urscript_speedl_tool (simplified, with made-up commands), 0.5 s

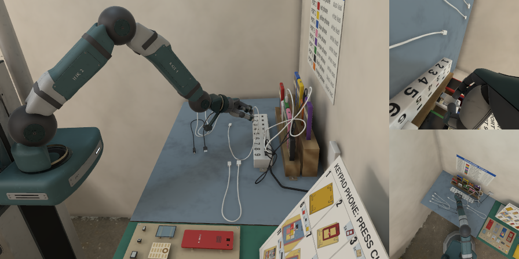R 169 508 1036, 87 45 -18, 19 4 98, 4, tips 18 33 107, 18 59 109, 6 45 63. Base. Camera 606, -5 46 89, 99 11 0

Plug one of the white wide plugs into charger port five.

speedl(in_tool([0.001, -0.029, 0.063, 0.05, -0.27, -0.21]), a=5)
rq_move(255)
set_thumb([0.000, 0.000, 0.000])
set_index([0.000, 0.000, 0.000])
set_middle([0.000, 0.000, 0.000])
set_base([0.000, 0.000, 0.000])
